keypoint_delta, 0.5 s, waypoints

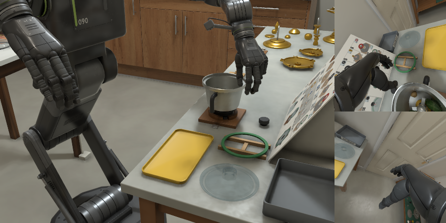R -219 264 614, 0 100 0, 76 0 -65, 96, tips 15 -12 123, 21 106 124, 4 106 125, -13 107 122, -28 104 102. L 220 425 987, 0 100 1, -27 -1 96, 48, tips 15 -16 125, 24 -78 125, 6 -79 126, -10 -40 66, -22 -39 60. Base. Camera 584, -1 46 89, 100 3 0

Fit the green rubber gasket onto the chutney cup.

R500500500500500500500501500 L518564463540500502460499494t500499500i500500500m500500500r500500500l500500500 B500500500
